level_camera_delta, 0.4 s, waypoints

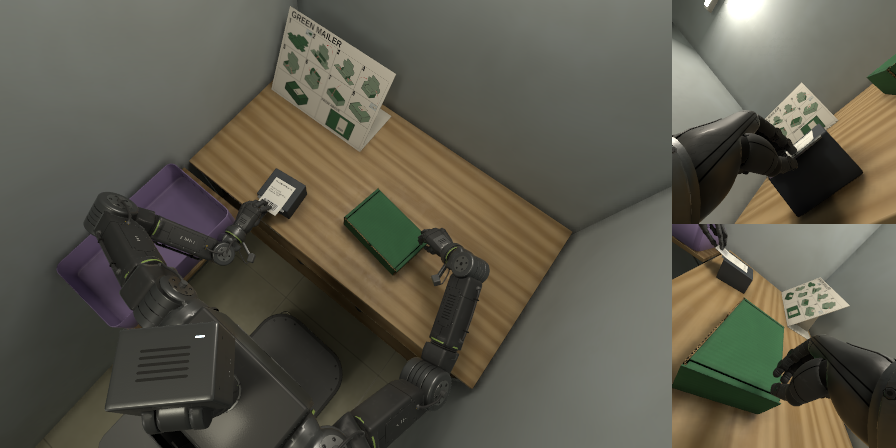R 267 1075 294, -7 99 14, -45 -15 88, 6, tips 13 30 104, 20 49 105, 5 48 105, -8 34 56, -18 33 50. L -212 1119 422, 39 69 61, -37 73 -58, 1, tips 13 -32 106, 21 -45 106, 5 -46 106, -8 -34 55, -18 -33 50. Base. Camera 1223, 1 95 32, 100 -1 0

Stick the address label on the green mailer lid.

R500500500500500500501t500500500i500500500m500500500r500500500l500500500 L501501500500500500499t502478489i496514494m499511494r500500497l500500497 B500500500
